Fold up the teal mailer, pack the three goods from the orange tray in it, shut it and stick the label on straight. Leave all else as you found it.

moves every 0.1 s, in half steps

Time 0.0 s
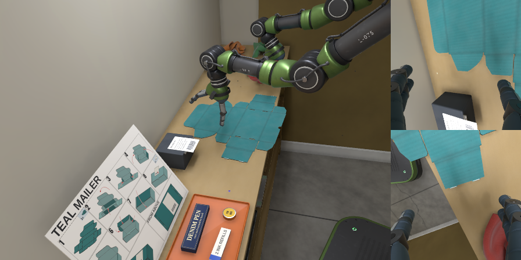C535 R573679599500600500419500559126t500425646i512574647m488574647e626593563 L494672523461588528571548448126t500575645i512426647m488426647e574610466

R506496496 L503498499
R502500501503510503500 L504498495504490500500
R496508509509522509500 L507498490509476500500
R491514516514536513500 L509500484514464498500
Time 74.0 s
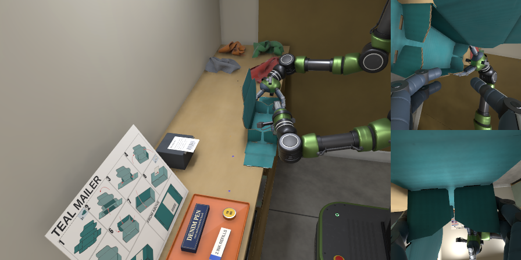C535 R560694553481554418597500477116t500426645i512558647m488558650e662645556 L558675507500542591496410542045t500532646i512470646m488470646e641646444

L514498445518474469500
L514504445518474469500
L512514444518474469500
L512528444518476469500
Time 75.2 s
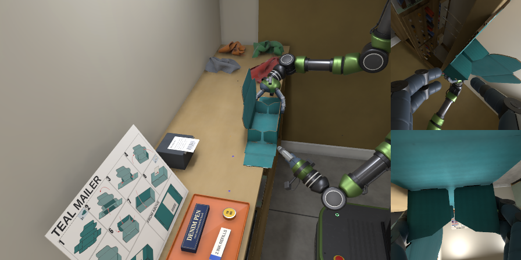C535 R560694553481554418597500477116t500426645i512558647m488558650e662645556 L562698477473517595436424495045t500532646i512470646m488470646e650646448

L510568448518476471500
L507548464512484479500
hold
hold
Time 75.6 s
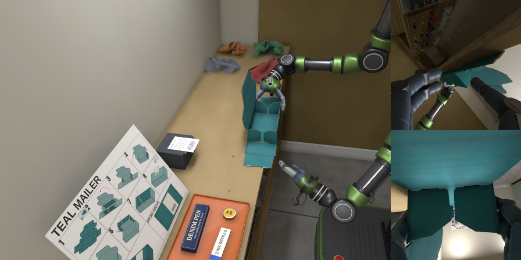C535 R560694553481554418597500477116t500426645i512558647m488558650e662645556 L563706471466514593428432483045t500532646i512470646m488470646e647646447

hold
hold
L501514503510496493500
L500528504520490489500
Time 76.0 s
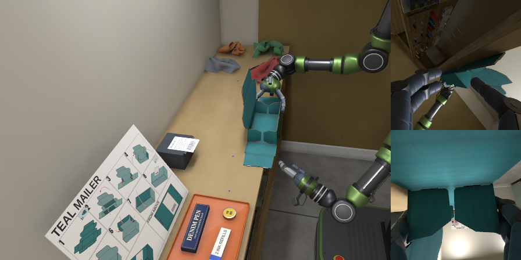C535 R560694553481554418597500477116t500426645i512558647m488558650e662645556 L563707471465512593427434481045t500532646i512470646m488470646e646646447

L495536506526486485500
L490534508525488487500
L480526511520492489500
L470518513512494492500
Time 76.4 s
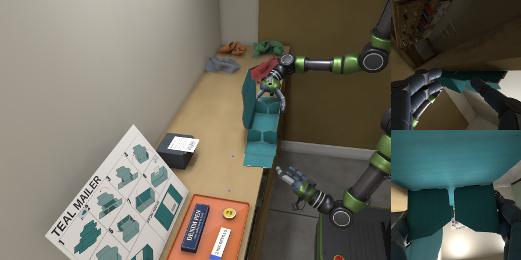C535 R560694553481554418597500477116t500426645i512558647m488558650e662645556 L560712473459501591424444467045t500532646i512470646m488470646e637646443

L459508514
L457500513
L467480509500500500500
L483460503
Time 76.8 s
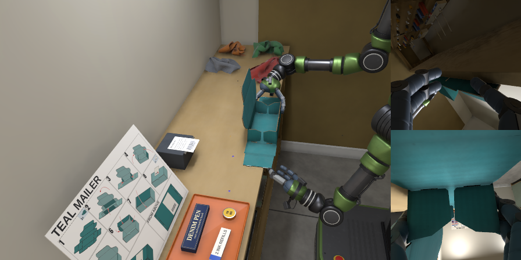C535 R560694553481554418597500477116t500426645i512558647m488558650e662645556 L553711475459500591424445466045t500532646i512470646m488470646e629645441

L496446505
L494444508
L484458521503498499500
L472470533
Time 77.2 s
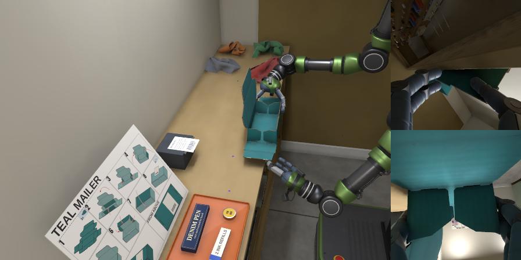C535 R560694553480554418597500477116t500426645i512558647m488558650e662645556 L551703477458500591424446465044t500531646i512470646m488470646e642646444

L468474538500500496500
L472470533496500498500
L485462524489502504500
L496456518481504513500
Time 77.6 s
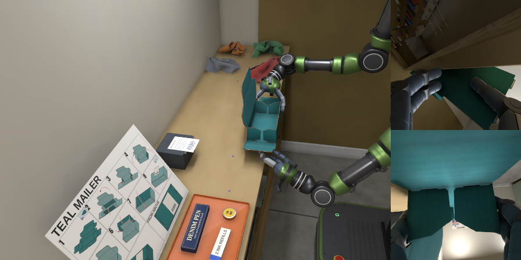C535 R560694553480554418597500476116t500426645i512558647m488558650e662645556 L547698483459503591423444468044t500531646i512470646m488470646e644646445

L502454516474508523500
L504458515471510531500
L503464517471512535500t500501500
L503470517473512536500
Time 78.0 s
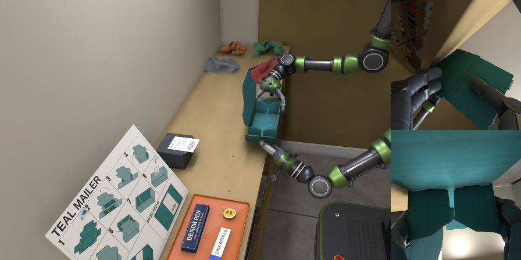C535 R560694553480554418597500476116t500426645i512558647m488558650e662645556 L547691486463512592434427483044t500531646i512470646m488470646e649646445

L504472520473514536500
L506474520475516537500
L505476522475518537500
L505478522477518538500t500501500
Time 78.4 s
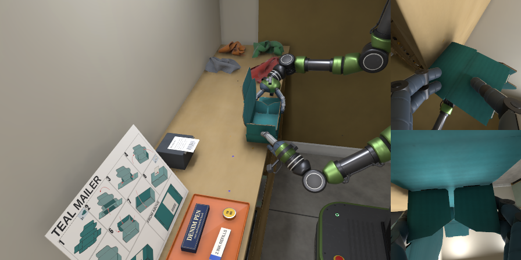C535 R560694553481554418597500477116t500426645i512558647m488558650e662645556 L548687489468520593450413501044t500531645i512470646m488470646e648646445

L505478524478520539500
L505480524479522537500
L505484524479522537500
L505486522481522537500
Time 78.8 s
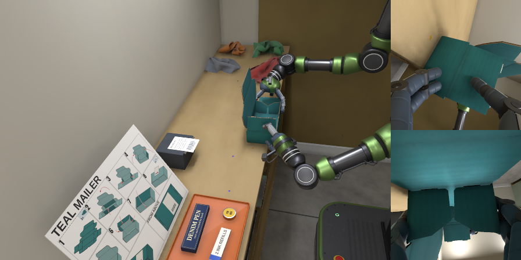C535 R560694553481554418597500477116t500426645i512558647m488558650e662645556 L549684494474525593472406518045t500532645i512470646m488470646e644646445

L504488521482522540500
L504490521482522540500
L503492523483522538500
L502492521485522539500
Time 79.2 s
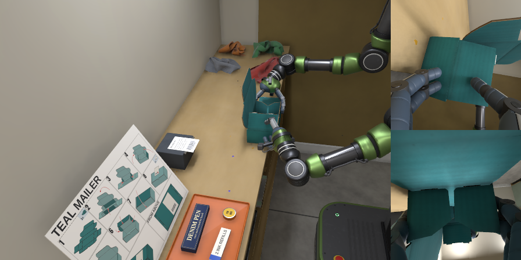C535 R560694553481554418597500477116t500426645i512558647m488558650e662645556 L549683497480530593498405530045t500532645i512470646m488470646e639646444

L501496518485522537500
L498502514488522536500
L498506514489520534500
L496508514487518534500
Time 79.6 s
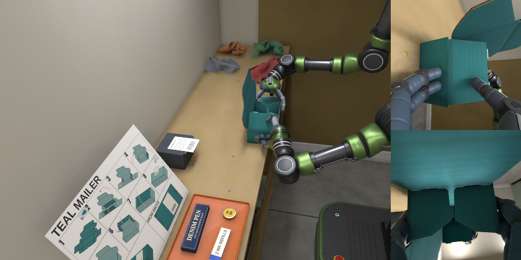C535 R560694553481554418597500477116t500426645i512558647m488558650e662645556 L549683500485532593523409535045t500532645i512470646m488470646e633646444

L498508514482516531500
L498510514477512527500t500499500m500499501
L499510517470506522500
L501510518467500516500t500496499i500502500m500502500
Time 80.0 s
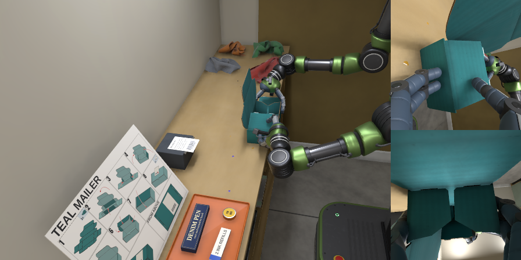C535 R560694553481554418597500477116t500426645i512558647m488558650e662645556 L548685502485543589539420545047t500533646i512470646m488469647e630646444

L503510517463496514500t500494499i500504499m500505499
L506510516461494513500t500494499
L507510514462492516500
L509510513463492519500
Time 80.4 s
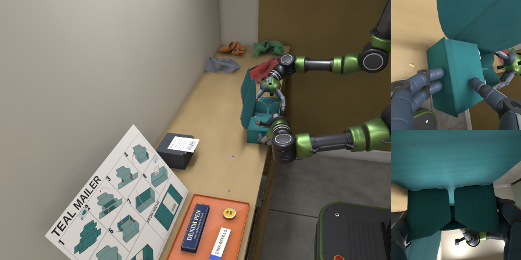C535 R560694553481554418597500477116t500425645i512558647m488558650e662645556 L548687504477560577544436563040t500530645i512473646m488472646e637646445

L510512511465492519500m500502500
Ri500475500 L512512512464492521500t500498500m500501500
L513514510466490522500t500500501i500499500m500499500
L513514510466488522500t500501501i500498501
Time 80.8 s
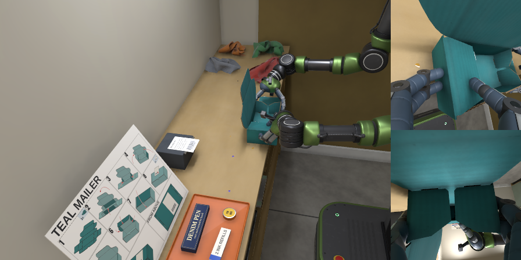C535 R560694553481554418597500477117t500425645i512559647m488559649e662645556 L549689506465571562547457577040t500530645i512473646m488472646e644646444

Ri500473500 L511516509469486521500t500502501m500498501
L509516509470482522500t500501500
L507516510470480522500t500501500i500499500
L507514508474478519500
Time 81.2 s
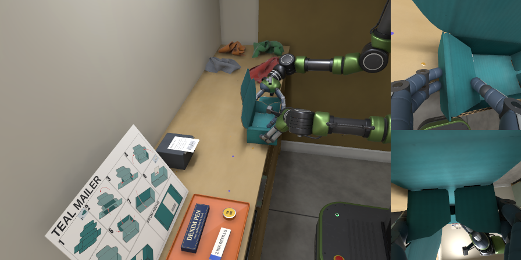C535 R560694553481554418597500477117t500425644i512559647m488559649e662645556 L550691507450575544543477587044t500532645i512471646m488470647e651646441

L505510504481484513500i500499500
hold
Lt500499500i500501500
Lt500498500m500501500
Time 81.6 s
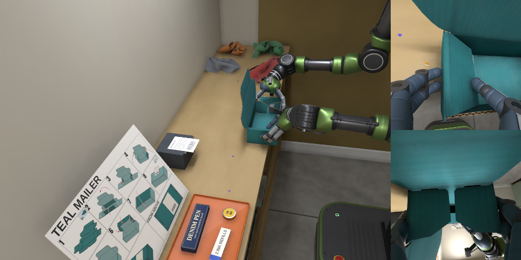C535 R560694553481554418597500477117t500425644i512559647m488559649e662645556 L550692507445575536539485591045t500532645i512470646m488470647e654645439

Li500502500
Lt500495499i500503499m500503499
L499504497497496501500
L498506495492492503500t500495499i500504499m500504499
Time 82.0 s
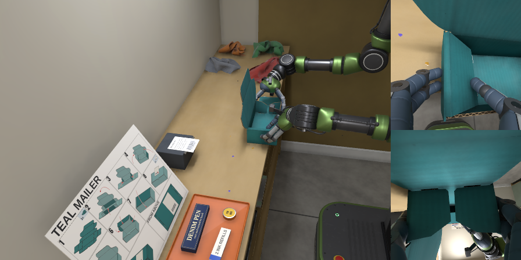C535 R560694553481554418597500477117t500425644i512559647m488559649e662645556 L550692507444575535538486591042t500531645i512472646m488472646e654645439

L497506492489490504500
L495506491489488504500t500495500i500503500
L493506490489488504500m500502500
L493506490489488504500t500495499i500502500m500502500
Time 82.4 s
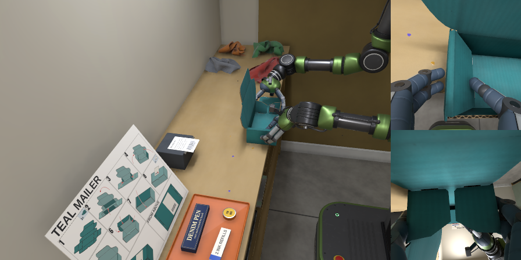C535 R560694553480554418597500476117t500425644i512559647m488559649e662645556 L549694506440576527532492594037t500529645i512475646m488475646e655645438

L493506490487490505500t500495499i500502500m500503500
L494504493489492504500t500495499i500502500
Lt500495499i500502500m500502500
Lt500494499i500503500m500502500
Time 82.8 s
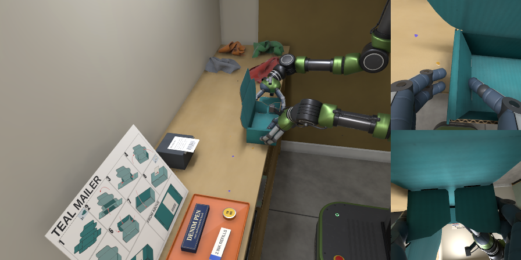C535 R560694553480554418597500476117t500425644i512559647m488559649e662645555 L549694505438576520529498596033t500527644i512477646m488477646e654645437

L499500497499498502500t500493499i500503500m500503500
Lt500492498i500504499m500504499
L501500498t500491498i500504499m500504499
Lt500491498i500505499m500505499
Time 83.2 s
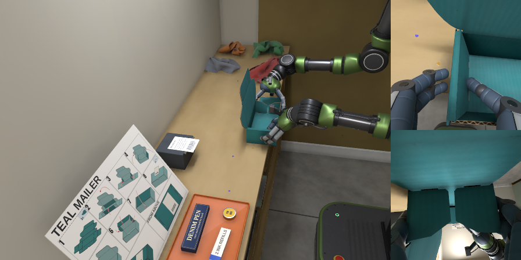C535 R560694553480554418597500476117t500425644i512559647m488559649e663645555 L548695505438576519528499596024t500523644i512482645m488481645e655645437

R501498498500500500500 Lt500491498i500504499m500504499
Lt500491498i500505499m500505499
L501498498t500490498i500505499m500505499
Lt500490498i500506499m500506499
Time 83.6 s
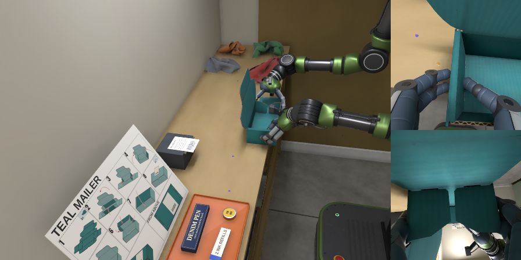C535 R560694553480554418597500476117t500425644i512559647m488559649e663645555 L548695505438576519528499596016t500517643i512485645m488484645e655645437

Ri500474500 Lt500490497i500507498m500507498
Lt500491497i500509498m500509498
Lt500491497i500510497m500510497
Rt500516506i500471500m500490502 Lt500491497i500511497m500511497
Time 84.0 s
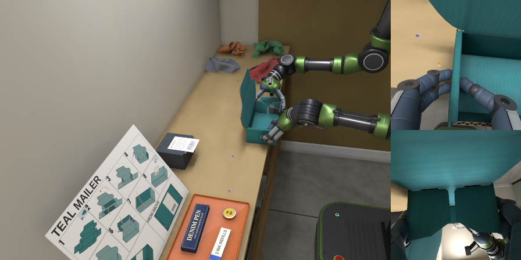C535 R560694553480554418597500476118t500425644i512559647m488559649e662645555 L548695505437576519528499596008t500512643i512488644m488487644e655645437

R503498499t500525507i500462498m500479503 L504496502503504499500t500490496i500511496m500511496
R504496500t500530507i500458496m500474502 L505496502507506499500t500490496i500511496m500511496
Rt500531507 L504496502504502500500t500490496i500512496m500512496
R503498497502500501500i500457496m500474502 L501500498497498501500i500513495m500513495
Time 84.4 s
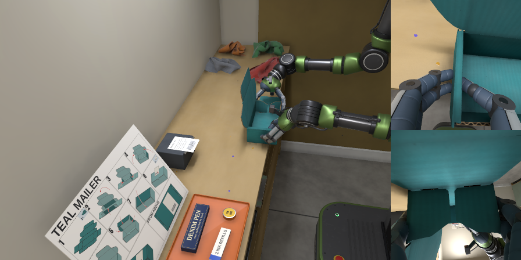C535 R560694554480554418597500476115t500427645i512559647m488559649e663645556 L548694505438576521529497596004t500511642i512490644m488489644e655645437

Rt500530507m500473502 L497502497492492503500t500488495
L496504494489492504500t500486494i500513495m500513495
L498502495492492503500t500485493m500513494
Lt500484492i500514494m500514494
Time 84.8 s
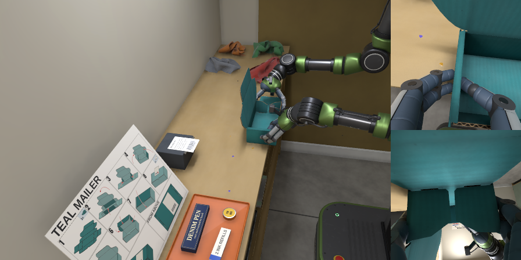C535 R560694553480554419597500476115t500427645i512558647m488558649e663645555 L548695504436575514525502597003t500511643i512491644m488491644e654645437

Lt500483492
Li500515493m500515493
Lt500482491
Lt500481491i500516493m500516493
Lt500480490i500516492m500516492
Ri500456496 L501498498
L499496497t500479489i500517491m500517491
L499494497
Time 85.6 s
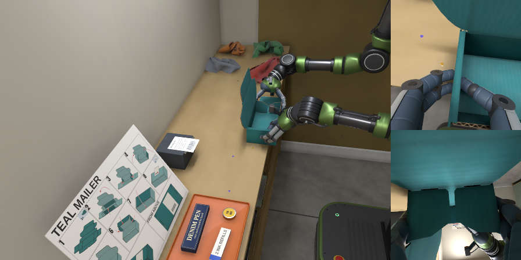C535 R560694553480554419597500476115t500427645i512558647m488558649e663646555 L548695504436576514524503597003t500511643i512491644m488491644e654645437

Lt500478488i500518491m500519491
L501496498
Lt500477487i500519490m500520490
Lt500476486i500520489m500520489
hold
Lt500479489i500517491m500518491
Lt500491496i500508497m500508497
Lt500501500i500499500m500499500
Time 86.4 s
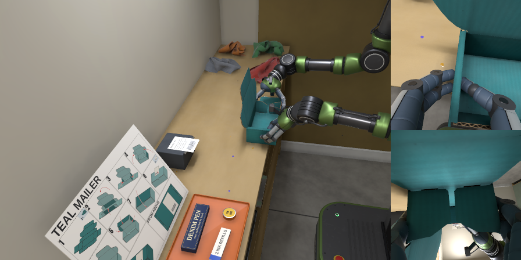C535 R560694553480554419597500476115t500427645i512558647m488558649e663646555 L548694504436576514524503597004t500512643i512491645m488491645e654645437

Lt500502500i500498500m500498500
Lt500502500i500497500m500497500
Lt500502500i500496500m500496500
Lt500507501i500491501m500491501
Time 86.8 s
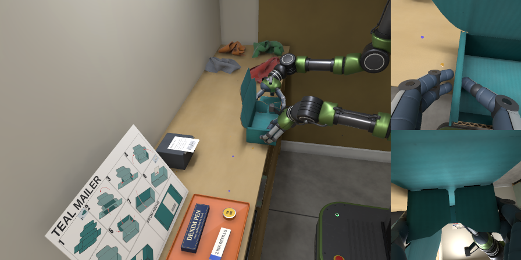C535 R560694553480554419597500476115t500427645i512558647m488558649e663646555 L548694504436576514524503597012t500517644i512487645m488487645e654645437

Lt500509501i500491501m500491501
Lt500510501i500492501m500493501
Lt500504501m500496501
Lt500500501i500497501
hold
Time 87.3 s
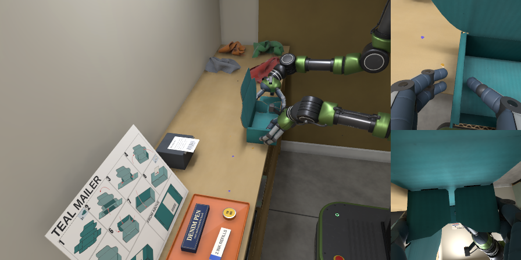C535 R560694553480555419597500476115t500427645i512558647m488558649e663645555 L548694504436576514524503597030t500525645i512478646m488478647e654645437

Lm500499500
Lt500499500
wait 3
L493498501502502505500
L482496505504502511500
L472496509504504515500
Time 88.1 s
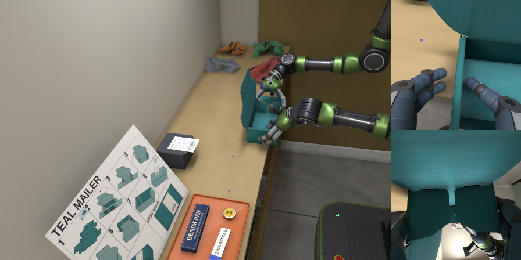C535 R560694553480555419597500476115t500427645i512558647m488558649e663645555 L546694504433573515525502597029t500524645i512477647m488478647e654645437

L469496510505504518500
L469496510505504518500
L469496510505502518500
L469494510505502518500
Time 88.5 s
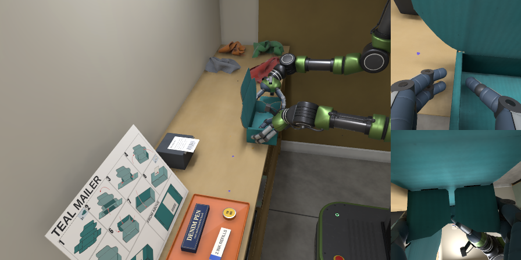C535 R560694553480555419597500476115t500427645i512558647m488558649e663645555 L540693507427565519527502596029t500524645i512477647m488478647e652645438

L469494510504504515500
L478496505504502511500
L488498503
L497500501501500503500
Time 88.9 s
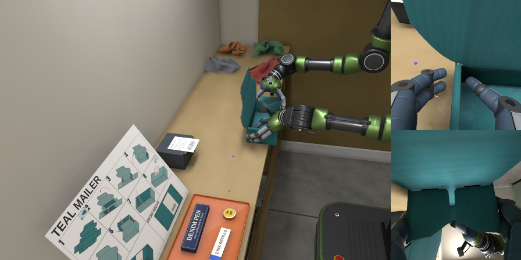C535 R560694553480555419597500476115t500427645i512558647m488558649e663645555 L536693508423560521528502596029t500524645i512477647m488478647e650646440

L502498501
hold
L503498499t500498500i500503500m500502500
Lt500495500i500505500m500505500
Li500505500
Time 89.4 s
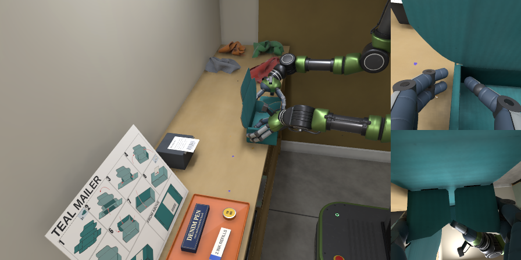C535 R560694553480555419597500476115t500427645i512558647m488558649e663645555 L536693508423560521528502596023t500521645i512481647m488480647e650646440

Lt500495500i500505500m500505500
Lt500495500i500505500m500505500
Lt500495500i500505500m500505500
Lt500495500i500505500m500505500
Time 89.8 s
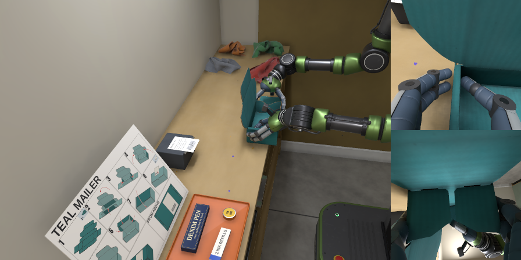C535 R560694553480555419597500476115t500427645i512558647m488558649e663645555 L536693508423560521528502596012t500515646i512486647m488486647e650646440

Lt500501500i500505500m500505500
Lt500501500i500505500m500505500
Li500503500m500505500
Lt500497499i500502499m500502499
Lt500491497i500506497m500505497
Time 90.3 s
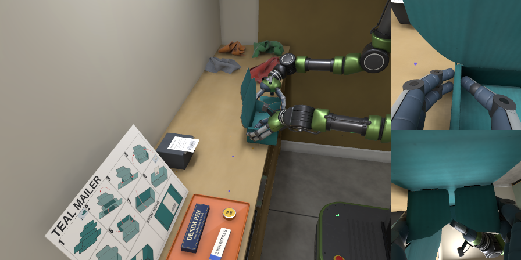C535 R560694553480555419597500476115t500427645i512558647m488558649e663645555 L536693508423560521528502596009t500516646i512490647m488490647e650646440

Lt500485494i500510495m500509495
Lt500485494i500511495m500511495
Li500511495
Lt500488495
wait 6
Rt500518505i500473500m500484502
Rt500503501i500495501m500497501
Rt500499500i500501500m500501500
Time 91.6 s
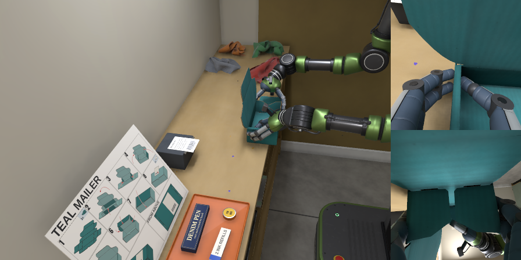C535 R560694553480555419597500477117t500425644i512559647m488559649e663645555 L536693508423560521528502596004t500512644i512491646m488491646e650646440

Rt500498500i500503500m500502500
Rt500498500i500503500m500503501
Rt500498500i500507500m500505501
Ri500511500m500508499
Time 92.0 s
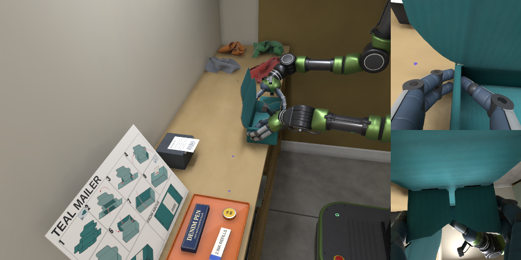C535 R560694554480555419597500476126t500421643i512564647m488566649e663646555 L536693508423560521528502596004t500512644i512491646m488491646e650646440

Rt500501501m500508498
Ri500503500m500507497
Rt500506503i500492501m500497501
Rt500513504i500487502m500491502
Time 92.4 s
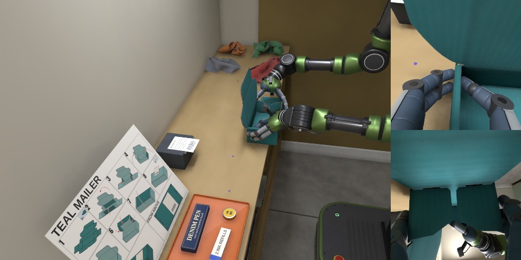C535 R560694553480555419597500476126t500422644i512570647m488574647e663646555 L536693508423560521528502596004t500512644i512491646m488491646e650646440

Rt500515504i500487502m500488503
Rt500507502i500495501m500494502
Rt500503502i500496500m500496501
Rt500500501i500498500m500497500
